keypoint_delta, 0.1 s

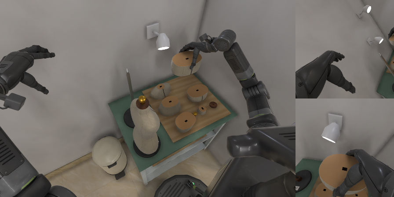R 190 550 680, -47 88 -9, -28 -5 96, 96, tips 16 -22 118, 21 110 122, 3 111 123, -13 112 119, -33 121 89. L -325 324 355, 9 82 57, -13 57 -81, 96, tips 15 12 123, 21 -106 124, 4 -106 125, -13 -107 122, -28 -104 102. Base. Camera 1640, -3 80 60, 100 3 0

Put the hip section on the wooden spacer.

R492447471501499499497499497t499517505i499487504m501490502r500497501l500500500 L500500500500500499500500499 B500500500
